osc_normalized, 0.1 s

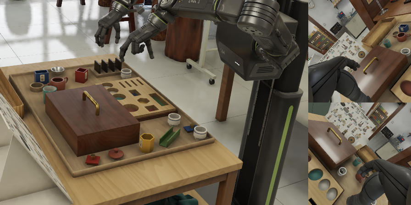R 540 -188 1004, -1 0 -100, 94 34 0, 57, tips 13 4 105, 20 73 105, 5 75 105, -9 34 56, -18 33 50. L 524 94 1059, 0 0 -100, -100 0 0, 81, tips 13 11 103, 20 -89 104, 5 -90 105, -8 -34 56, -18 -33 50. Base. Camera 978 1397 1614, -33 -82 -46, -94 33 9

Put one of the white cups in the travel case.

[0.085, 0.065, -0.093, -0.002, -0.003, 0.007, -0.23, 0.001, 0.041, 0.001, 0.000, -0.016, 0.000, 0.000, -0.017, 0.000, 0.000, 0.000, 0.000, 0.000, 0.000, 0.000, 0.000, 0.000, 0.000, 0.000, 0.000, 0.000, -1.00, 0.000, 0.000, 0.000, 0.000, 0.000, 0.000, 0.000, 0.000, 0.000, 0.000, 0.000, 0.000, 0.000, 0.000, 0.000, 0.000, 0.000, 0.000]
